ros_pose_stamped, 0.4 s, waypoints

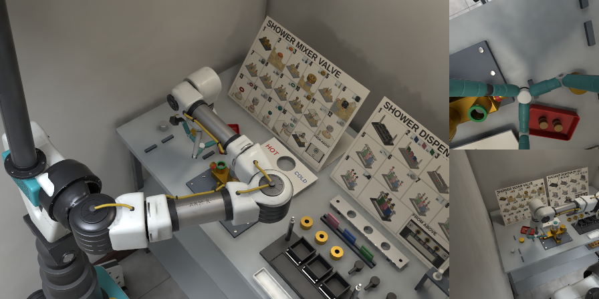R 490 -39 53, 0 1 -100, 81 58 1, 15, tips 0 -13 166, 12 7 166, -12 7 166. Camera -202 -833 1417, 43 44 -79, 75 -66 4
pose: {position: {x: 0.4900, y: -0.0385, z: 0.0531}, orientation: {x: -0.456, y: -0.890, z: -0.006, w: 0.000}}
gripper: {position: 0.0151}
thumb: {thumb_x: 0.0000, thumb_y: -0.0133, thumb_z: 0.1663}
index: {index_x: 0.0122, index_y: 0.0073, index_z: 0.1662}
middle: {middle_x: -0.0124, middle_y: 0.0072, middle_z: 0.1662}

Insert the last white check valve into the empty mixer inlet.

pose: {position: {x: 0.4969, y: -0.1154, z: 0.0688}, orientation: {x: -0.523, y: -0.852, z: -0.001, w: 0.004}}
gripper: {position: 0.0001}
thumb: {thumb_x: 0.0000, thumb_y: -0.0106, thumb_z: 0.1650}
index: {index_x: 0.0088, index_y: 0.0053, index_z: 0.1642}
middle: {middle_x: -0.0089, middle_y: 0.0055, middle_z: 0.1642}
